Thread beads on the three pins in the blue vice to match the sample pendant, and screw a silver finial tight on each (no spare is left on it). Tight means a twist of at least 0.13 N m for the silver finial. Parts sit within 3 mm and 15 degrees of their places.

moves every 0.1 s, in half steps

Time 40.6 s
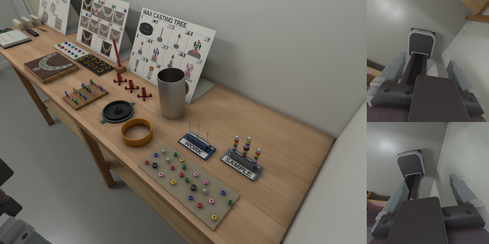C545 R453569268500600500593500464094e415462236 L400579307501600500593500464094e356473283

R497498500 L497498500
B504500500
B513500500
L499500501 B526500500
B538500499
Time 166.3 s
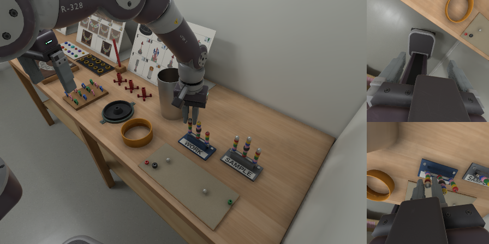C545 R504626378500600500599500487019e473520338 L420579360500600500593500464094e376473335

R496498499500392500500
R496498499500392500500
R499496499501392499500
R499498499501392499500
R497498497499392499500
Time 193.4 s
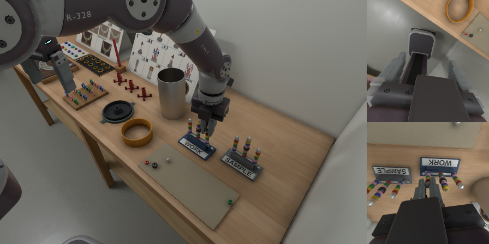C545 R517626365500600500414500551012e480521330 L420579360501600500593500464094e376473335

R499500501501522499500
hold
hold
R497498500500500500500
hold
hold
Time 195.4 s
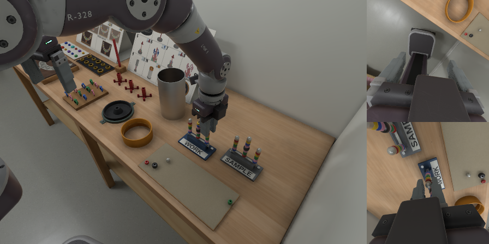C545 R517626366500600500431500428019e480521331 L420579360500600500593500464094e376473335

R499498499501392501500
R499498499500392500500
R497498497500394500500
R496498499500392500500
R497496500500392500500
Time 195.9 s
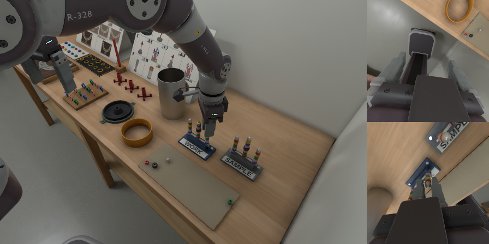C545 R517626366500600501527500404019e480521330 L420579360500600500593500464094e376473335

R499496499499392501500
R497498497497392500500
R499498499500390500500
R497498500500392500500
R496498499500392500500
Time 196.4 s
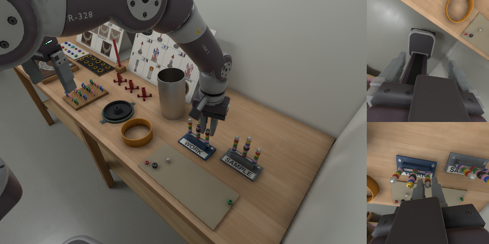C545 R518626366500600500597500474019e480521330 L420579360500600500593500464094e376473335

R496498499500392500500
R499496499500392500500
R499496499500392500500
R499498499500392500500
R499498499500390500500
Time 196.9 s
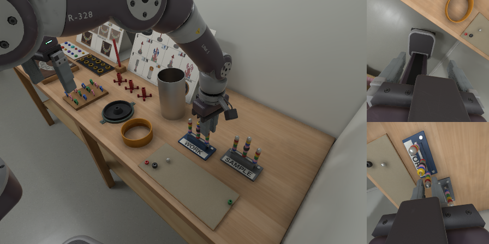C545 R517626366500600500571500570019e480521330 L420579360500600500593500464094e376473335

R499498499500392500500
R496496499500394500500
R496496499501392499500
R499498499501392499500
R499498499500398500500
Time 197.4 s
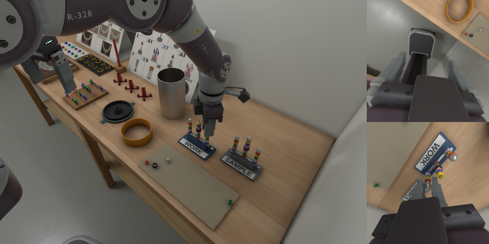C545 R517626366500600500475500597019e480521330 L420579360500600500593500464094e376473335

R499498499500438500500
R497498500500480500500
R496496499
R497496497500500500490
hold
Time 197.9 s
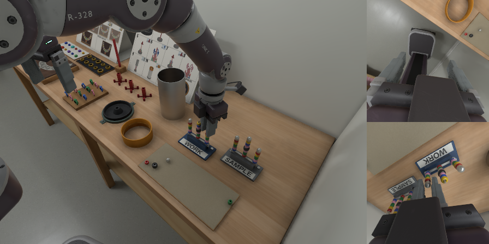C545 R517626366500600500449500586017e480521330 L420579360500600500593500464094e376473335

hold
R497498500
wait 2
R497498500500546500500
R497498500501592499500
R497498500501608499500
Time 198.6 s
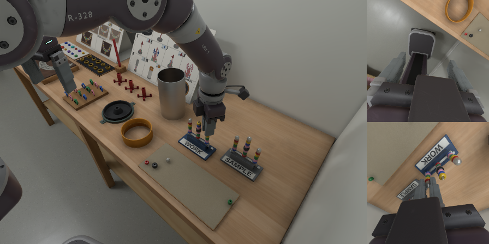C545 R517626366500600500482500598012e480521330 L420579360500600500593500464094e376473335

R497498500500608500500
R497498500500610500500
R497498500500610500500
R497498500500608500500
R497498500500608500500
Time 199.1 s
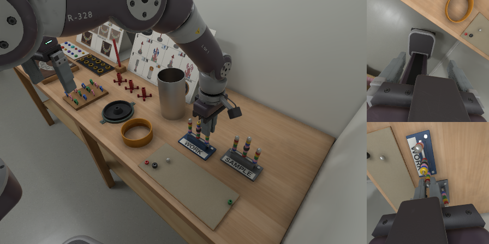C545 R517626366500600500576500565012e480521330 L420579360500600500593500464094e376473335

R497498500501610499500
R497498500501608499500
R497498500500608500500
R497498500500608500500
R497498500501608499500
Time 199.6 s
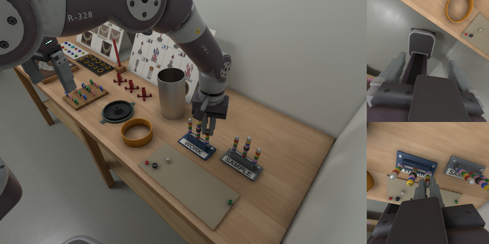C545 R517626366500600499595500468012e480521331 L420579360500600500593500464094e376473335

R497498500501610499500
R497498500503610500500
R497498500503608500500
R497498500500608500500
R497498500500608500500
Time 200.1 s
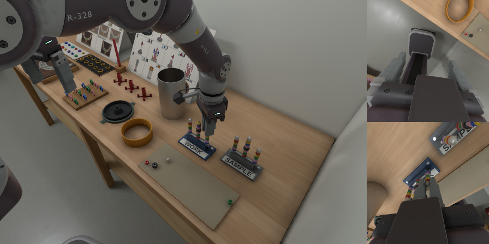C545 R517626366500600500519500402012e480521331 L420579360500600500593500464094e376473335

R497498500501608499500
R497498500501608499500
R497498500501610499500
R497498500501608499500
R497498500501608499500
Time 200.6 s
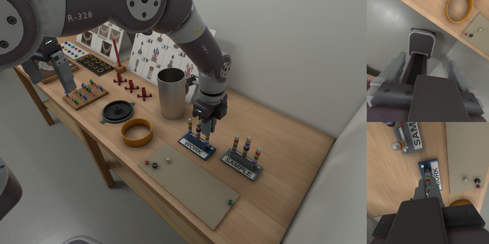C545 R517626366500600499425500434012e480521331 L420579360500600500593500464094e376473335

R497498500503608500500
R497498500501608499500
R497498500501608499500
R497498500501608499500
R497498500500602500507
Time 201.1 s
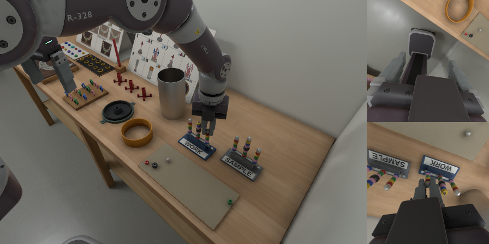C545 R517626366500600500405500531012e480521330 L420579360500600500593500464094e376473335

R497498500500564500500
R497498500501522499500
hold
hold
hold
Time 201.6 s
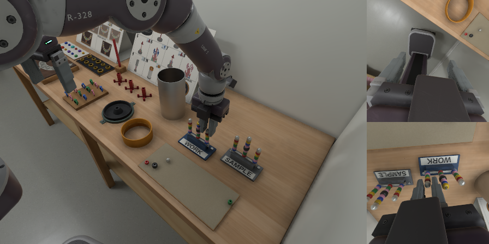C545 R517626366500600500418500557019e480521330 L420579360501600500593500464094e376473335

hold
R497498497500454500500
R497496497500406500500
R499496499500392500500
R499496499499392501500
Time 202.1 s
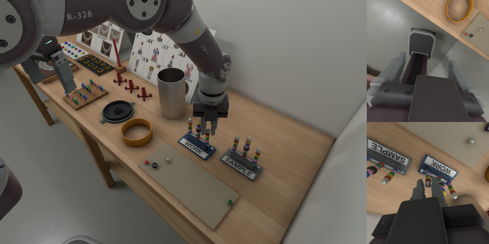C545 R517626366500600500400500494019e480521330 L420579360500600500593500464094e376473335

R499496499499390501500
R497498500500392500500
R496498499500392500500
R497498497500392500500
R499496499500390500500
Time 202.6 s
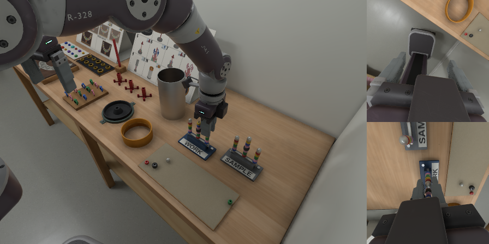C545 R517626366500600500446500416019e480521330 L420579360500600500593500464094e376473335

R499496499500392500500
R496498499500392500500
R496498499500390500500
R497496500499392501500
R499498499499392501500
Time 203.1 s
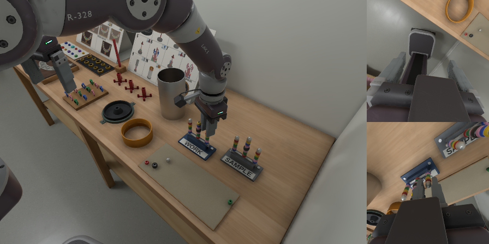C545 R517626366500600500555500416019e480521330 L420579360501600500593500464094e376473335

R499498499500390500500
R499498499500392500500
R496496499500392500500
R496496499500392500500
R499498499500392500500
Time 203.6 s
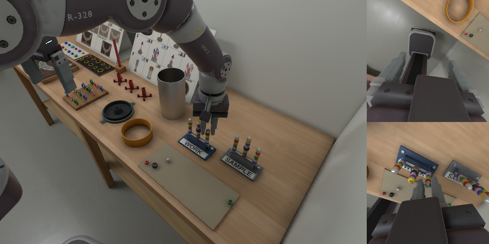C545 R517626366500600500600500505019e480521330 L420579360500600500593500464094e376473335

R499498499500392500500
R499498499500392500500
R497498500500392500500
R496498499501390499500
R497496497501390499500
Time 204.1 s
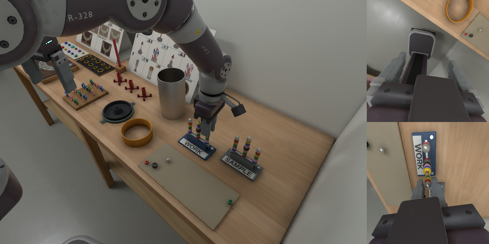C545 R517626366500600500546500589019e480521330 L420579360500600500593500464094e376473335

R499496499500392500500
R499496499499390499500
R497498500500392500500
R496498499500398500500
R497498497500438500500
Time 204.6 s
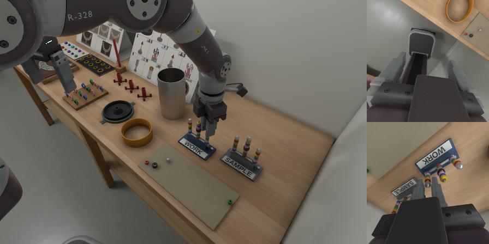C545 R517626366500600500453500588019e480521330 L420579360500600500593500464094e376473335

R499496499500478500500
hold
R499498499500502500491
hold
hold
hold
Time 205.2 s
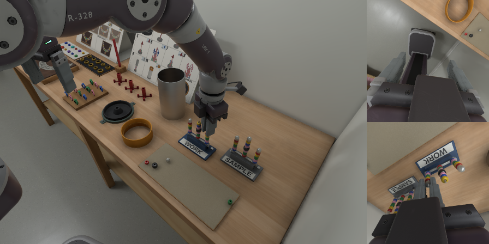C545 R518626366500600500450500586012e480521330 L420579360501600500593500464094e376473335

R496498499501500499497
hold
hold
R496498499500546500500
R496498499500592500500
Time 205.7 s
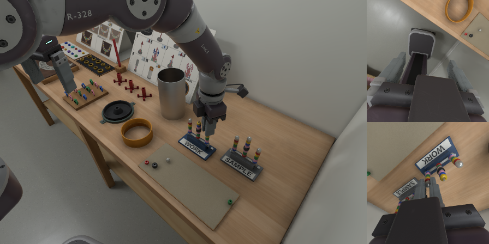C545 R518626366500600500472500596012e480520330 L421579360500600500593500464094e376473335

R496498499500606500500
R496498499500610500500
R497498500500610500500
R497498500500608500500
R497498500500610500500
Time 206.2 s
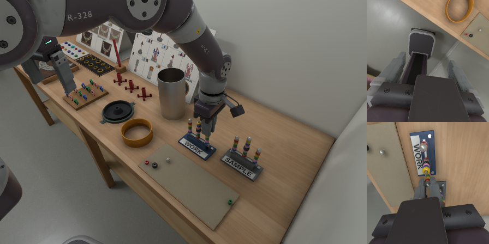C545 R518626366500600500568500573012e480521330 L420579359501600500593500464094e376473335

R497498500501610499500
R497498500501608499500
R497498500500608500500
R497498500501610501500
R497498500503610500500
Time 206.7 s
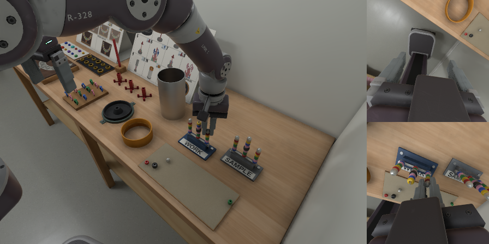C545 R517626366500600500597500477012e480521330 L420579360500600500593500464094e376473335

R497498500501608499500
R497498500500608500500
R497498500500608500500
R497498500501610499500
R497498500501608499500
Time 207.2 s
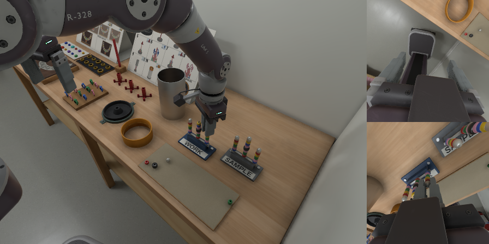C545 R517626366500600500530500404012e480521331 L420579360500600500593500464094e376473335

R497498500501608499500
R497498500503608500500
R497498500503608500500
R499498499500608500500
R499498499500608500500
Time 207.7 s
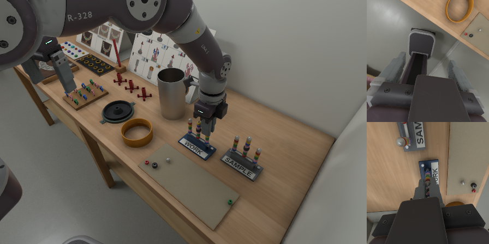C545 R517626366500600500441500419012e480521330 L420579360500600500593500464094e376473335

R499498499501608499500
R499498499501608499500
R499498499501610499500
R497498500501610499500
R497498500500610500500
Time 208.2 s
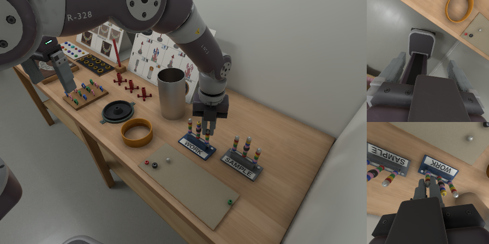C545 R517626366500600500402500521012e480521330 L420579360500600500593500464094e376473335

R497498500500600500507
R497498500501562499500
R497498497501522499500
hold
hold
hold
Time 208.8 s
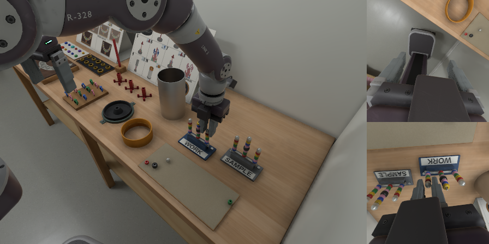C545 R517626366500600501417500556019e480521330 L420579360501600500593500464094e376473335

R497496500499454499500
R497496500499408499500
R497496500500392500500
R497498497499392501500
R497498497499392501500
